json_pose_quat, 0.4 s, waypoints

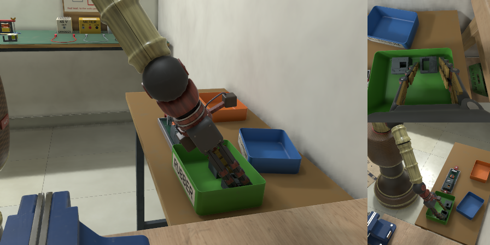R 792 -371 44, 56 9 -82, 16 -99 0, 61. Camera 580 -1002 451, 14 91 -40, 99 -13 4
{"arm": {"position": [0.792, -0.371, 0.044], "rotation": [0.026, -0.952, -0.074, -0.297], "gripper": 0.061}}

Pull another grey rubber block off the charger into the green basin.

{"arm": {"position": [0.782, -0.369, 0.091]}}
